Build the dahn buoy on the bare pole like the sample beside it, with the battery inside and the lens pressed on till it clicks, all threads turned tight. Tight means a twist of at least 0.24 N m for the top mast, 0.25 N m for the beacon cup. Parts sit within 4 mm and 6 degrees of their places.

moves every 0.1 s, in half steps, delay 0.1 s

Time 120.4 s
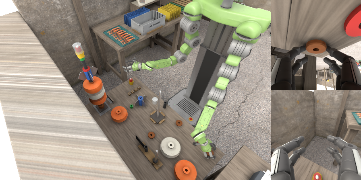C550 R462749531413531540542501591062t518461646i518539646m482539647r482461647e588730535 L624803344555581479535500594051t518534647i518466647m482470646r482531646e627720416

Lt500488497m500512497
Lt500484497i500522495m500509498r500491498
hold
hold
hold
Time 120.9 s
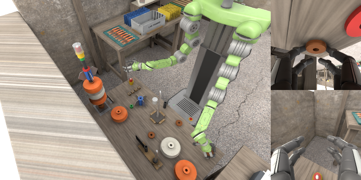C550 R462749531413531540542500591062t518461646i518539646m482539647r482461647e588730535 L624803343555581479535500594049t518532646i518467646m482487642r482514642e628721416

hold
L501492504
L498478505
L482452515500502500500
L462432531500506500500
L446416545500514500500
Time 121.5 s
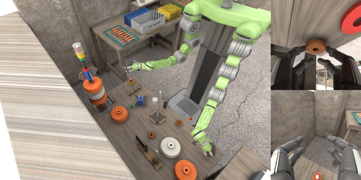C550 R462748531413530540542500591062t518461646i518539646m482539647r482461647e588730535 L621797346555581479536500593049t518532647i518467647m482488642r482513642e629723422

L435406554499524498500
L428404559499530498500
L426406559502532499500
L426406559502532499500
L428406559499534498500
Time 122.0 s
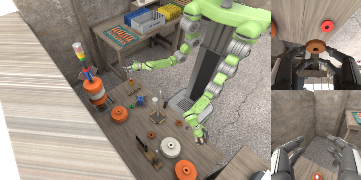C550 R462749531414531540542500591062t518461646i518539646m482539647r482461647e588730535 L605775359549581467556500583049t518532647i518467647m482488642r482513642e629726434

L426408559499534498500
L426408559502536499500
L426410559502538499500
L423410558500538500500
L423410558500538500500
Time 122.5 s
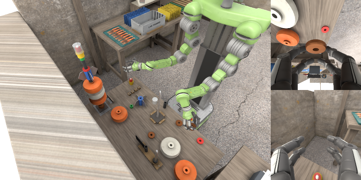C550 R462749531413531540542500591062t518461646i518539646m482539647r482461647e588730535 L584751374535581453580500560049t518532647i518467647m482488642r482513642e625722442

L423408558500538500500
L424410560502538499500
L424412560502538499500
L424414560500536500500
L424414560500536500500
